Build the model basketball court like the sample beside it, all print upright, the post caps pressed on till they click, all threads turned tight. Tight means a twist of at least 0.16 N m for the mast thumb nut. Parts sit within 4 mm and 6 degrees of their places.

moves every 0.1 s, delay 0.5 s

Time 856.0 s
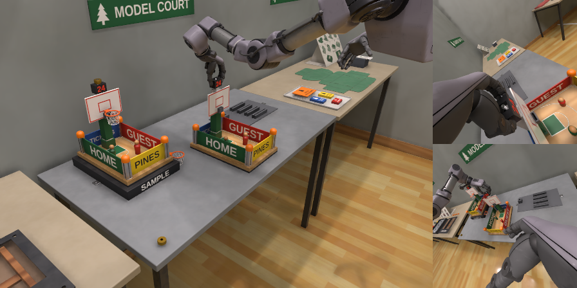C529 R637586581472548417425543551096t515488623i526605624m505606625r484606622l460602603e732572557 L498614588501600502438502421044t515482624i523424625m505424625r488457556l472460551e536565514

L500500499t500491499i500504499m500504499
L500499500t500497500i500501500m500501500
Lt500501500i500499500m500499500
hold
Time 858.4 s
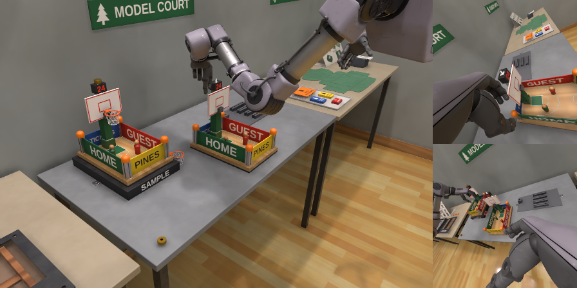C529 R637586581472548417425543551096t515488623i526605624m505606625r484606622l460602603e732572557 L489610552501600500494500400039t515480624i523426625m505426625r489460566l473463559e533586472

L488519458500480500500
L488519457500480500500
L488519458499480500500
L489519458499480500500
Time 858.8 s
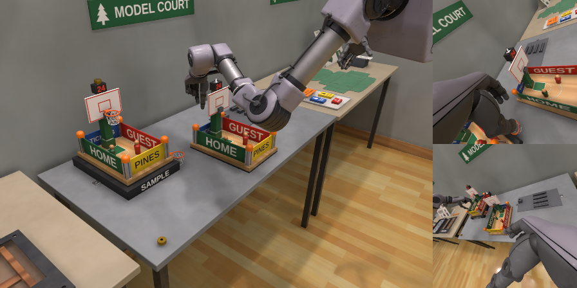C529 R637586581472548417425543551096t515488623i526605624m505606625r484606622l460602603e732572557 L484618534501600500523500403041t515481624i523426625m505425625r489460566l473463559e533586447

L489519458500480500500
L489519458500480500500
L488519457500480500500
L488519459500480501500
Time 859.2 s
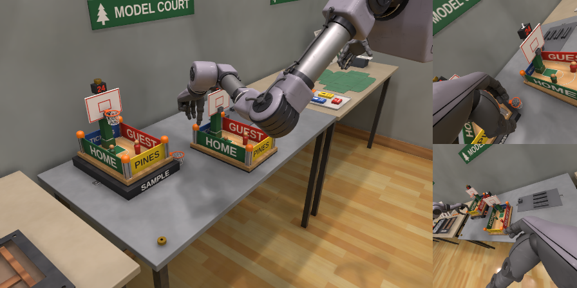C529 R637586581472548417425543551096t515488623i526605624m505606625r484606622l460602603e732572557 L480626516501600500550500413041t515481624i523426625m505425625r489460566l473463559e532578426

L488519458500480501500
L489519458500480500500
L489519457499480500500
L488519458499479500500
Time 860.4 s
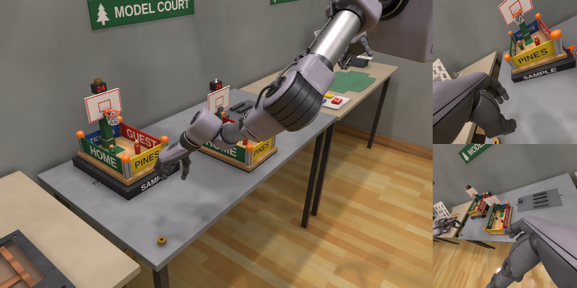C529 R637586581472548417425543551096t515488623i526605624m505606625r484606622l460602603e732572557 L466650462500600500599500483041t515481624i523426625m505425625r489460566l473463559e536562402

L490525467499484501500
L493531475499488500500
L497529487500494500500
L499522496
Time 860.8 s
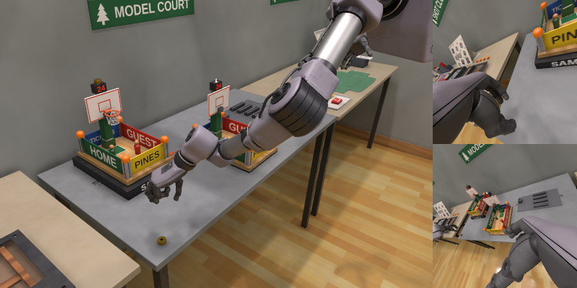C529 R637586581472548417425543551096t515488623i526605624m505606625r484606622l460602603e732572557 L461658444500600500599500513041t515481624i523426625m505425625r489460566l473463559e539565402

L500511500
L500504501
hold
hold
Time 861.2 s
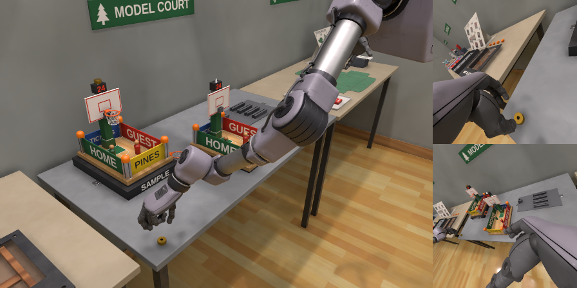C529 R637586581472548417425543551096t515488623i526605624m505606625r484606622l460602603e732572557 L458669431500600500594500534041t515481624i523426625m505425625r489460567l473463559e542574408

hold
hold
hold
hold
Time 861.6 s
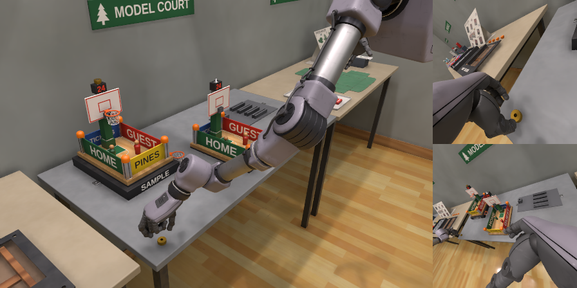C529 R637586581472548417425543551096t515488623i526605624m505606625r484606622l460602603e732572557 L458674431500600500594500534041t515481624i523426625m505425625r489460567l473463559e544579413

hold
L500506500500499500500
L501512500
L502518501
L502520500t500499500m500501500
L501518500t500495500i500504500m500504500
L500514501
L500508500m500504500
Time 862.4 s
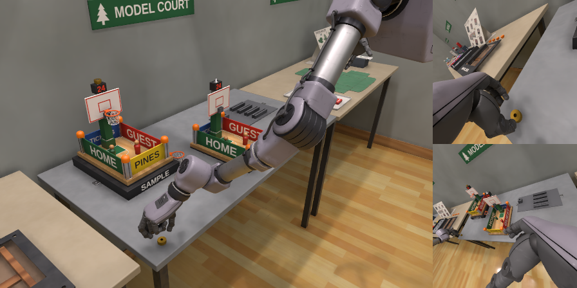C529 R637586581472548417425543551096t515488623i526605624m505606625r484606622l460602603e732572557 L458675430500600500594500535041t515481624i523426625m505425625r489460567l473463559e544580414

Lt500497500i500501500m500501500r500500499
Lt500501500
Lt500499500m500501500
Lt500495499i500502500m500503500r500500499l500499499
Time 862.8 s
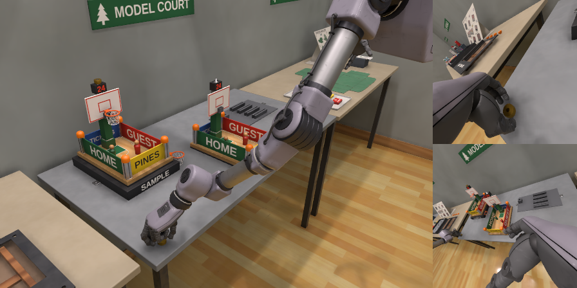C529 R637586581472548417425543551096t515488623i526605624m505606625r484606622l460602603e732572557 L459683431500600500594500535037t515479624i523427625m505427625r489460567l473463559e545585422

Lt500498500m500502500r500500501l500500501
Lt500497500i500503500m500504500r500500501l500500501
Lt500498501i500503501m500504501l500500501
Li500503500m500504500
Lt500497500i500504500m500505500
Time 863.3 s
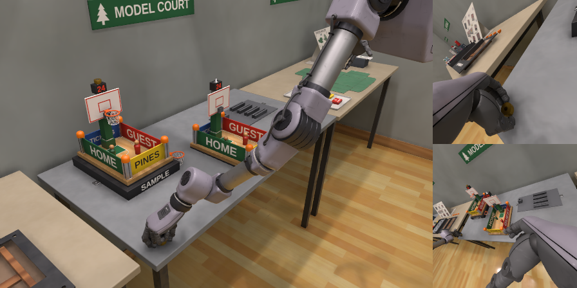C529 R637586581472548417425543551096t515488623i526605624m505606625r484606622l460602603e732572557 L459684431500600500594500535032t515477624i523429625m505429625r489460566l473463559e545587425

Lt500500499i499506500m500501500
Li500502500
Lt500494499m500502499r500500499l500500499
Lt501489498i500501499m500504498r500500497l500500497
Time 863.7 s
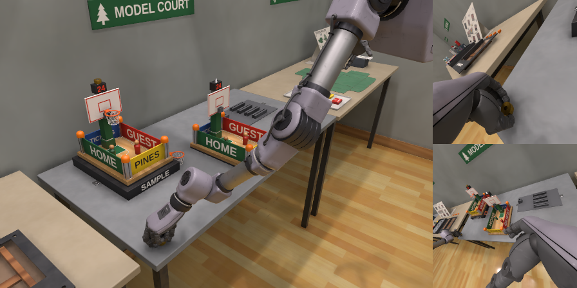C529 R637586581472548417425543551096t515488623i526605624m505606625r484606622l460602603e732572557 L459684431500600500594500535025t515473624i522432625m505433625r489460566l473463560e545587425

Lt501493499i500500499m500502499
L500499500t501494499i500502499m500503499r500500497
L499492500t500493499i500504499m500504499r500500497l500500498
L499483501l500500498
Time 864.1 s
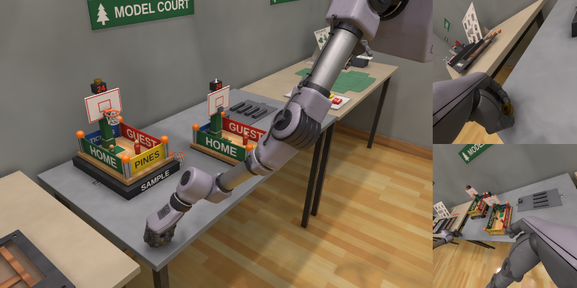C529 R637586581472548417425543551096t515488623i526605624m505606625r484606622l460602603e732572557 L459684431500600500594500535023t515474624i522436626m505435626r489460566l473462560e545587425

L501474506500501500500m500505498r500500497l500500498
L504468515500504499500t501492498r500500497l500500498
L509469530500507499500l500499498
L511473543500510500500t501490497i500504499r500499497l500499498
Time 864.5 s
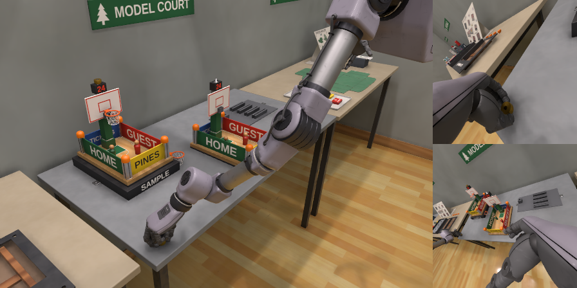C529 R637586581472548417425543551096t515488623i526605624m505606625r484606622l460602603e732572557 L459684431500600500594500535022t515471624i522434625m505435625r489460563l473462557e545587424

L513476549500511500500t501489497i500505499m500506498l500499498
L513476549500511499500l500499498
L512477547500511499500r500499499
L512477547500512500500l500499499
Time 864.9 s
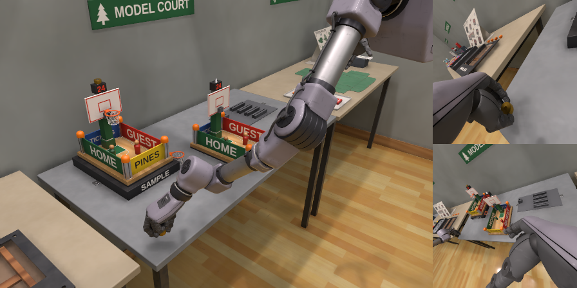C529 R637586581472548417425543551096t515488623i526605624m505606625r484606622l460602603e732572557 L459674434500600500594500533021t515471625i522435625m505436625r489460560l473462555e545580414

L513477548500512500500t501491498i500504499m500505498r500499499l500499499
L513477548500511500500t501492498r500499499
L513476549501511500500t501493498
L513476549501511499500m500504499
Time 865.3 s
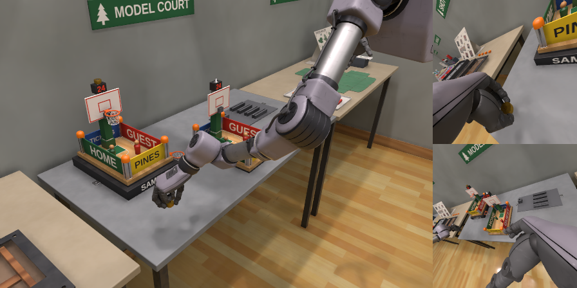C529 R637586581472548417425543551096t515488623i526605624m505606625r484606622l460602603e732572557 L464663453500600499598500518020t515471624i522435625m505436625r488459557l473461552e545577411

L512477548500511499500i500503499
L512477548500511500500
L513476549500512500500
L513476548500512500500
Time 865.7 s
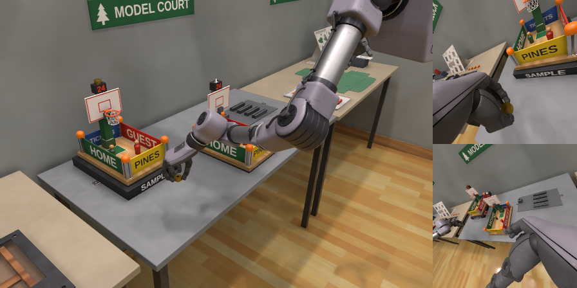C529 R637586581472548417425543551096t515488623i526605624m505606625r484606622l460602603e732572557 L469653473499600499600501502021t515471624i522435625m505436625r488458556l472460551e546581414

L513476549500511500500
L513477548500511500500
L513477548501511499500
L512476548501511499500
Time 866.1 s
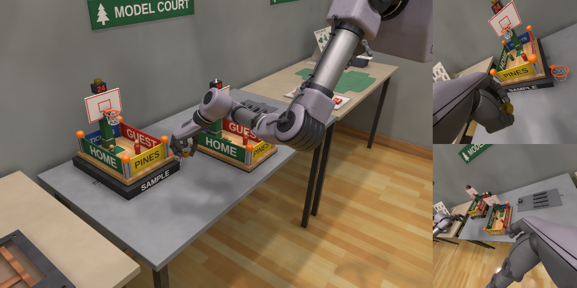C529 R637586581472548417425543551096t515488623i526605624m505606625r484606622l460602603e732572557 L474643494500600499599500485021t515471624i522435625m505435625r488457556l472460551e548588424

L512476549500511500500
L513476548500511500500
L513476548500512500500
L513476548500512500500
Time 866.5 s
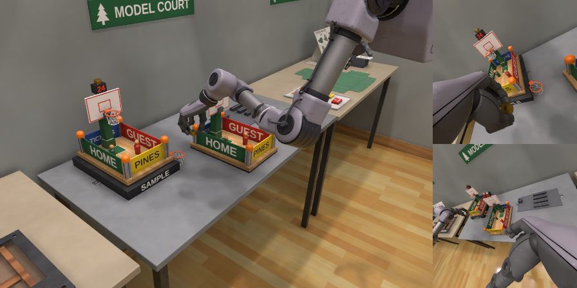C529 R637586581472548417425543551096t515488623i526605624m505606625r484606622l460602603e732572557 L480633515500600499595500469021t515471624i522435625m505435625r488457556l472460551e551595441

L513476549500511500500
L513476548501511500500
L513476547500511500500
L513477547500511500500
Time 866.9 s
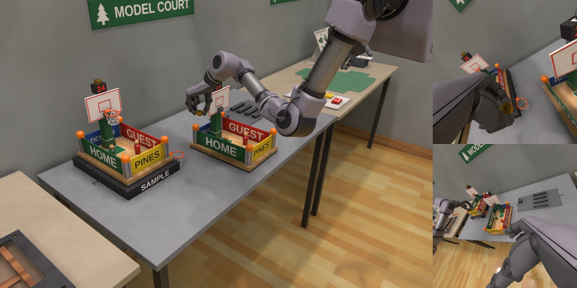C529 R637586581472548417425543551096t515488623i526605624m505606625r484606622l460602603e732572557 L485623535500600500589500454021t515471624i522435625m505435625r488457556l472460551e554598463

L513476549500511500500
L513476548500511500500
L512477546501511500500t500493499i500504499m500505498r500500501l500500501
L512481543501510500500
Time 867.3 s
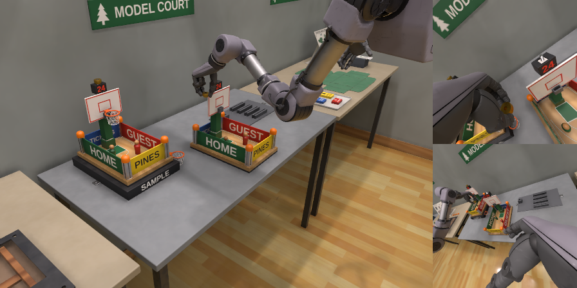C529 R637586581472548417425543551096t515488623i526605624m505606625r484606622l460602603e732572557 L490613556500600500580500439021t515471624i522435625m505435625r488457556l472460551e557596484

L508495529500507500500
L504509513
L501511502
L500504500501500500500
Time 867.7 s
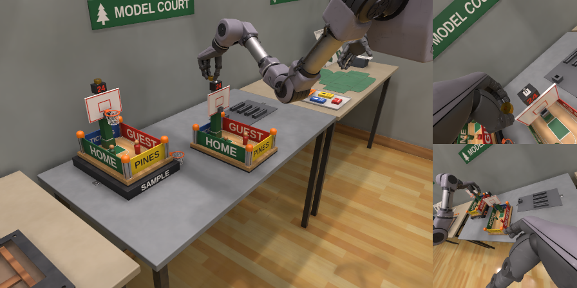C529 R637586581472548417425543551096t515488623i526605624m505606625r484606622l460602603e732572557 L495603576500600499569499427021t515471624i522435625m505435625r488457556l472460551e559587503

hold
hold
hold
L500507499
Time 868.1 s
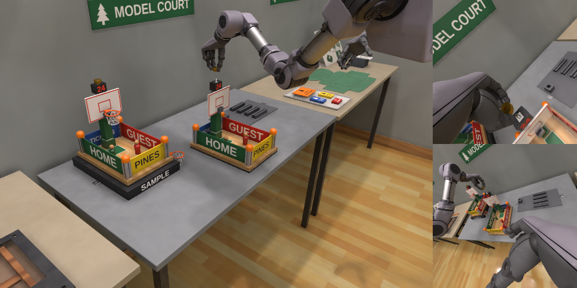C529 R637586581472548417425543551096t515488623i526605624m505606625r484606622l460602603e732572557 L498600589500600499561499421021t515471625i522435625m505436625r488457557l472460552e560581512

L501512498
L501514498499500500500
L501511499
L500509500
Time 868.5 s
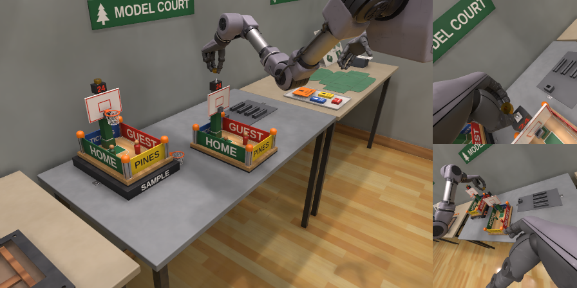C529 R637586581472548417425543551096t515488623i526605624m505606625r484606622l460602603e732572557 L498601589500600500561500421021t515471625i522435625m505436625r488457557l472460552e560581512

L500508500
L499508500501500500500
L499507500
hold
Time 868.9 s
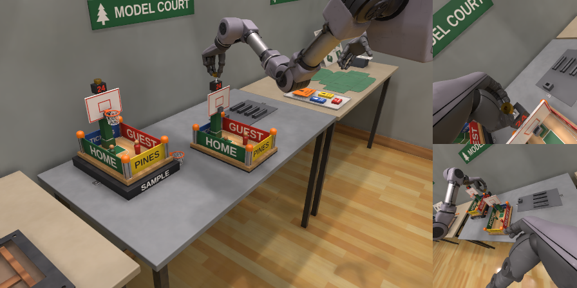C529 R637586581472548417425543551096t515488623i526605624m505606625r484606622l460602603e732572557 L498605588500600499561499421021t515471625i522435625m505436625r488457557l472460552e561583511

hold
Lt500491497
Lt501489497i500504499r500500499l500500499
Lt501486496i500506499m500506498
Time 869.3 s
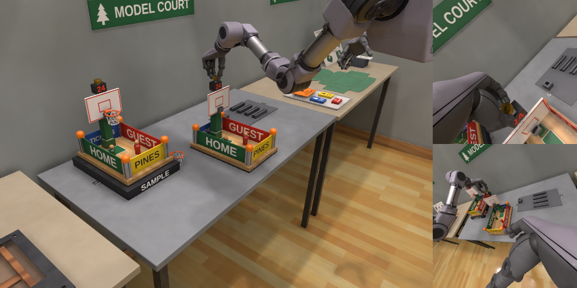C529 R637586581472548417425543551096t515488623i526605624m505606625r484606622l460602603e732572557 L498609588500600500561500421021t515472625i522435625m505436625r488457557l472460552e561584510

L500502500500503500500t502480494i499509498m500509497
L500502500500507500500t502479493i499509497m500510496
L500501499500516500500i499510497m500511496
L500501499500526500500
L500502499500537500500
L500502499500546499500
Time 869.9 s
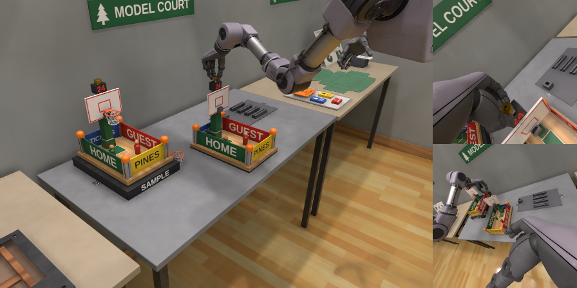C529 R637586581472548417425543551096t515488623i526605624m505606625r484606622l460602603e732572557 L498609589500600500560500420020t515471624i522436625m505436625r488457556l472460551e561584509

L500501499500552499500
L500501499500551500500
L500501500500544500500
L500501500500533499500t501484495i499507498m500508497
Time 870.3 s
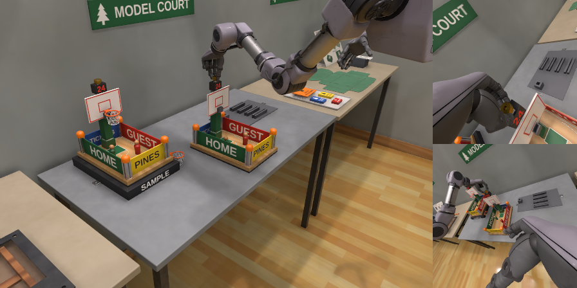C529 R637586581472548417425543551096t515488623i526605624m505606625r484606622l460602603e732572557 L498609589499600500536500407019t515470624i522436625m505436625r488457556l472460551e557584507

L501501499500522499500t500495499i500502499m500503499
L501501499500511499500t500501500i500499500m500499500
L500500500500501500500
L499499501500494500500i500499500m500499500
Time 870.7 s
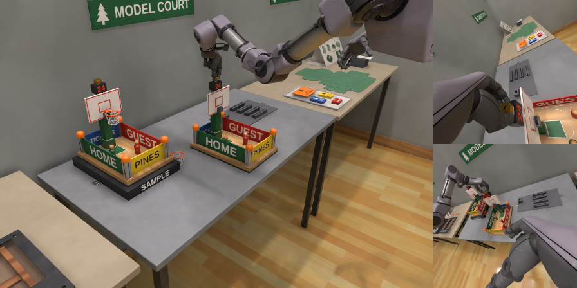C529 R637586581471548417425543551096t515488623i526605624m505606625r484606622l460602603e732572557 L498609589499600500467500406019t515470624i522436625m505436625r488457556l472460551e543575508

L500499500500485500500t500500499i500499500m500499500
L500499500500475500500t500502500i500497500m500497500
L500500500500463500500t500505500i500495500m500494500r500501503l500501502
L501501501500456500500m500495500r500501505l500501504
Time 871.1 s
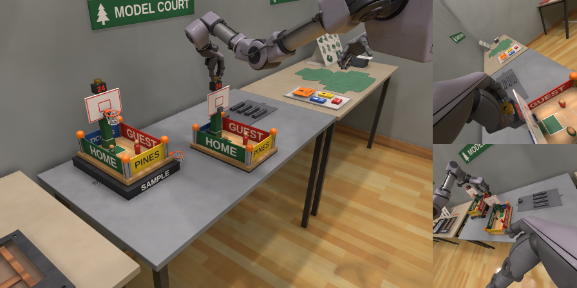C529 R637586581472548417425543551096t515488623i526605624m505606625r484606622l460602603e732572557 L498609588500600500442500418022t515472624i522435625m505435625r488457556l472460551e537566513

L501501500500453500500m500497500r500501505l500501504
L500500500500450500500r500501506l500501505
L500500500500451500500r500501505l500501504
L500500501500451501500r500501504l500501504
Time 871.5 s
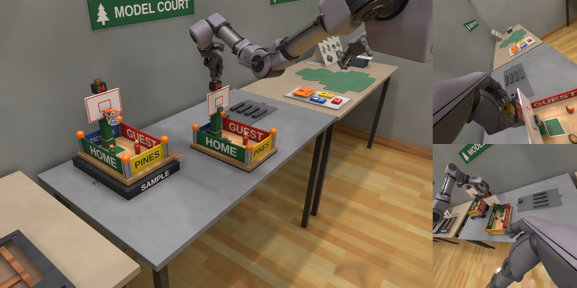C529 R637586581472548417425543551096t515488623i526605624m505606625r484606622l460602603e732572557 L498609589500600500468500405026t515473624i522432625m505433625r488457556l472460551e540572510

L501500501499450501500r500501503
L501500501499452500500
L500499501499451500500
L500500501499452501500
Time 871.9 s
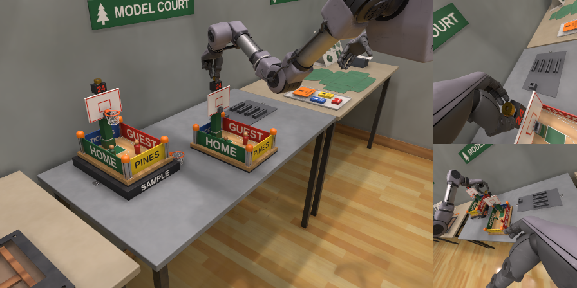C529 R637586581472548417425543551096t515488623i526605624m505606625r484606622l460602603e732572557 L498609588501600500535500406033t515477624i523429625m505429625r489459562l473461556e553583507

L501500501499451501500
L500500501499453500500
L500499501499459500500
L499499500499468500500t500499500i500501500m500502500
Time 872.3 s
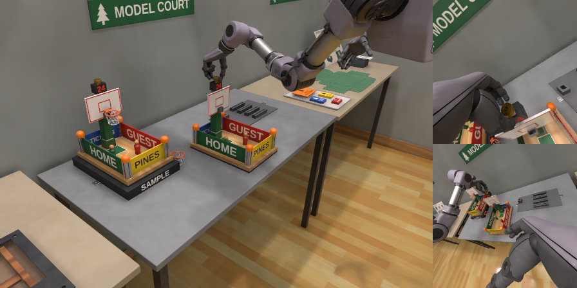C529 R637586581472548417425543551096t515488623i526605624m505606625r484606622l460602603e732572557 L498609588501600501588499453033t515477624i523429625m505429625r489460566l473462559e565582513

L500499499499479500500t500496500i500504500m500505500
L500499499499489500500
Lt500496500i500504500m500505500
L500500500500499500500t500496500i500504500m500505500
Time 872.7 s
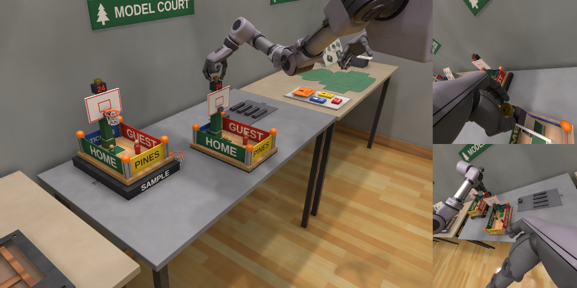C529 R637586581472548417425543551096t515488623i526605624m505606625r484606622l460602603e732572557 L498609589501600501598499520033t515477624i523429625m505429625r489460566l473462559e566572523

Li500504500m500505500
Lt500501500i500504500m500501500
Li500504500m500499500
L500500500500503500500t500495499i500501500m500503499
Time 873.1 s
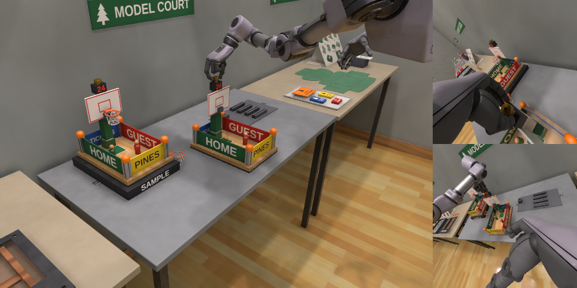C529 R637586581472548417425543551096t515488623i526605624m505606625r484606622l460602603e732572557 L498609589500600500589500546026t515474624i522432625m505433625r489460566l473462559e562562530

L500501500500507500500t501486497i500503499m500507498r500500498l500500499
L500501500500516500500t501485496i500504498r500500497l500500497
L500500500500525500500t501488498
L501501500500536500500t500488497i500505499m500508497r500500497
L500500500500545500500t500486496i500506498m500509496r500500497l500500498
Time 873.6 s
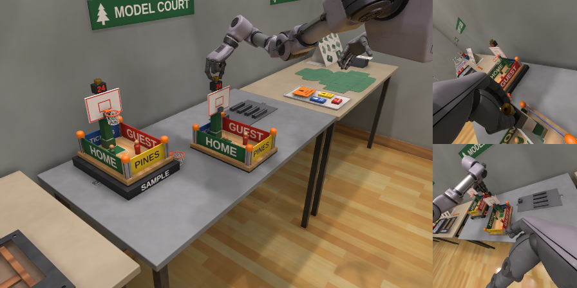C529 R637586581472548417425543551096t515488623i526605624m505606625r484606622l460602603e732572557 L498609589500600500589500546024t515475624i522437625m505436626r489460566l473462559e562562530

L500500499501548500500t500485495l500500498
L499501499501549500500t500483495i499507498m500510496r500500497l500500498
L500500500501549501500t500481494i499508498m500511496l500499498
L499500500500549501500t500480494r500499497l500499498
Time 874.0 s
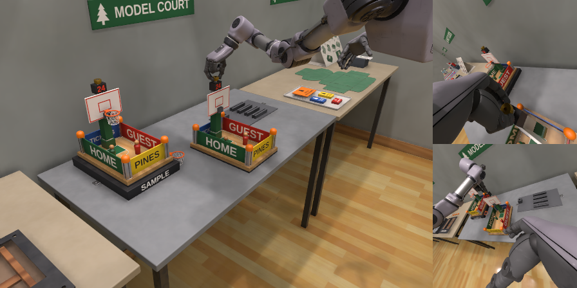C529 R637586581472548417425543551096t515488623i526605624m505606625r484606622l460602603e732572557 L498609589500600500597500526020t516471624i522437625m505436626r489460564l473462557e564569526

L500500500500549500500m500511495l500499498
L499500500500549499500r500499498l500499498
L500500500500550499500
L500500500500549499500
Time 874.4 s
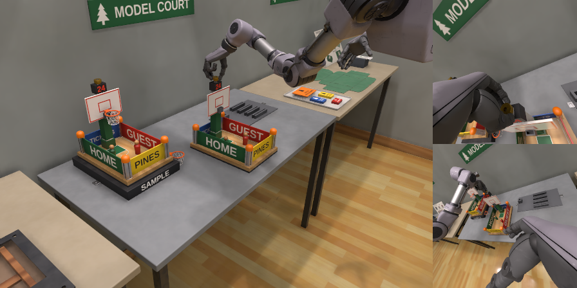C529 R637586581472548417425543551096t515488623i526605624m505606625r484606622l460602603e732572557 L498609589501600500591499459019t516471624i522437625m505437625r489460561l473462554e566581515

L500500500500549499500r500499499l500499499
L499500500500547499500
L499500500501541499500
L500500500500532498500t500485496i500506498m500509497r500499499
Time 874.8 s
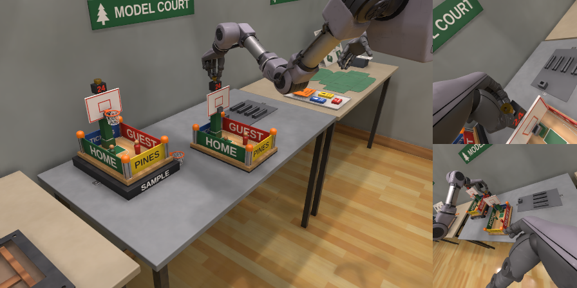C529 R637586581472548417425543551096t515488623i526605624m505606625r484606622l460602603e732572557 L498609589499600499542500409019t516471624i522438625m505437625r488459558l472461552e557583508

L500499499500521499500t500495499i500502499m500503499r500500501
L500499499500512499500t500501500i500499500m500499500r500501500
L500500499499502499500
L500500500499494500500t500501500i500499500m500499500
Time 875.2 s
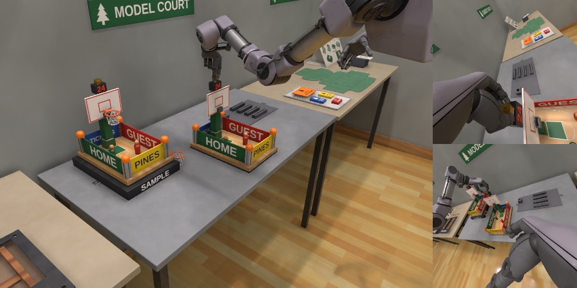C529 R637586581472548417425543551096t515488623i526605624m505606625r484606622l460602603e732572557 L498609589499600500473499404019t516471624i522438625m505437625r488458556l472460551e543575509

L500501500500484500500i500499500
L501501500500475500500t500503500i500497500m500497500
L500501500499464500500t499506499i501494500m500493499r500500503l500501503
L500500500500456500500t499505500i501493500r500501505l500501504
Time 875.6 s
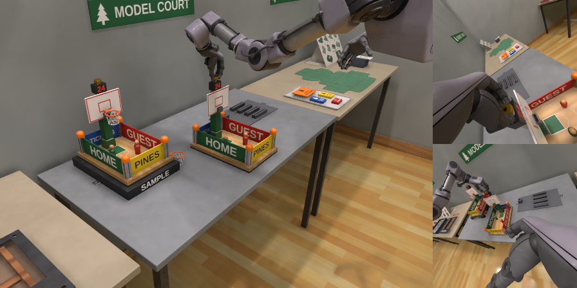C529 R637586581472548417425543551096t515488623i526605624m505606625r484606622l460602603e732572557 L498609589500600501443501418021t516472624i522437625m505436626r488458557l472460551e537566513

L501500500500452500500t499502500i500496500m500497500r500501507l500501504
L501500500500452500500r500501506l500501505
L501500501500450500500r500500505
L500501500500452501500r500500503l500501504
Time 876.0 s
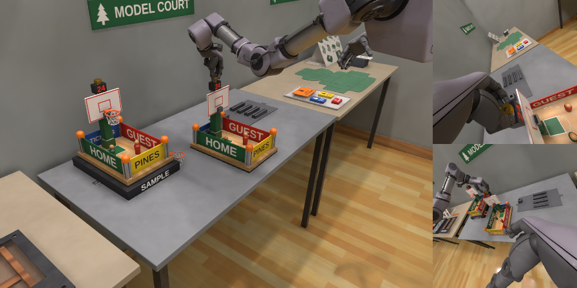C529 R637586581472548417425543551096t515488623i526605624m505606625r484606622l460602603e732572557 L498609588500600500461500408024t516474624i522435625m505434626r488459556l472460551e540572510

L500501501499450501500l500501502
L501501501499451501500l500501502
L501499501499450501500
L500500500499451500500
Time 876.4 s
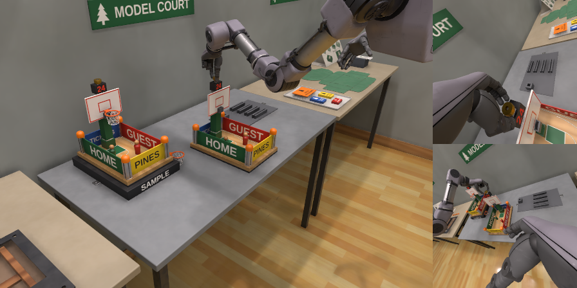C529 R637586581472548417425543551096t515488623i526605624m505606625r484606622l460602603e732572557 L498609588501600500527499404034t515478624i523429625m505429625r489460563l473461555e553582507

L500500501499451500500
L500500501499452501500
L500499501499458501500
L500499500499468500500t500498500i500501500m500502500
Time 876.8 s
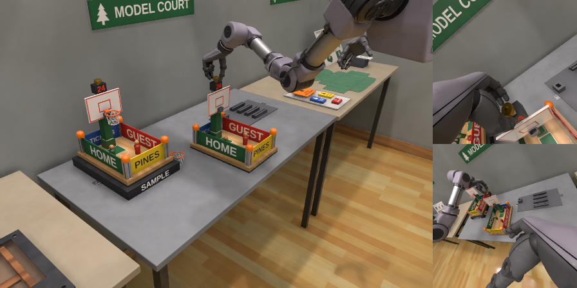C529 R637586581472548417425543551096t515488623i526605624m505606625r484606622l460602603e732572557 L498609588501600500583499445034t515478624i523429625m505429626r489460566l473462559e565582513

L500499499499480500500t500495500i500504500m500506500
L500500499500488500500
L500500500500495500500t500496500i500504500m500506500
L500500500t500496500i500504500m500506500
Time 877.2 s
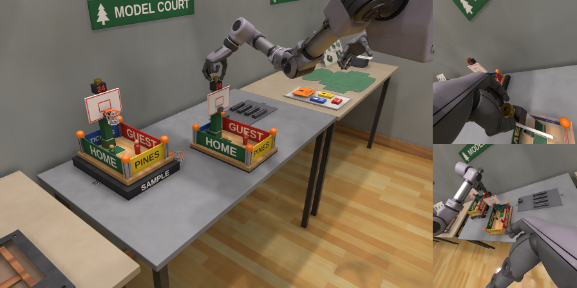C529 R637586581472548417425543551096t515488623i526605624m505606625r484606622l460602603e732572557 L498609589501600500599499513034t515478624i523429625m505429626r489460566l473462560e566572523

L500500500t500501500i500504500m500506500
Lt500501500i500504500m500501499
Li500504500
L500500500500501500500i500504500
